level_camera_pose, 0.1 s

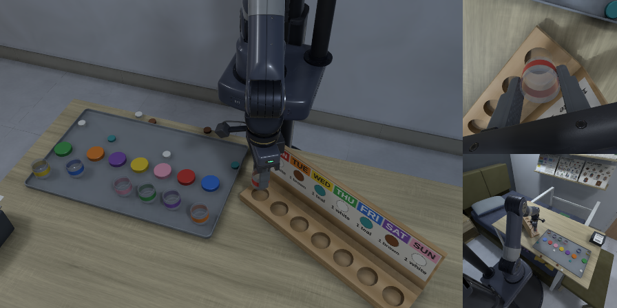R 56 776 645, 0 100 -1, -21 1 98, 40. Base. Camera 871, -1 74 68, 100 1 0
R514694411500600499479501598040 B500500500

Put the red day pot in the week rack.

R514695411500600499479501598035
